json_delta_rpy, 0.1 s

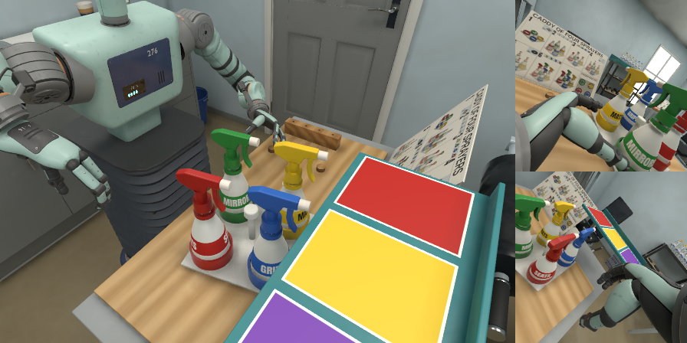R 415 -357 308, 0 0 -100, 96 26 0, 56, tips 13 5 105, 20 73 105, 5 73 105. L 412 81 136, 20 -95 -25, -98 -21 0, 81, tips 13 11 103, 20 -86 105, 5 -89 105. Base. Camera 793 -462 607, -44 61 -66, 82 57 -2

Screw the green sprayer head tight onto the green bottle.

{"done": true}
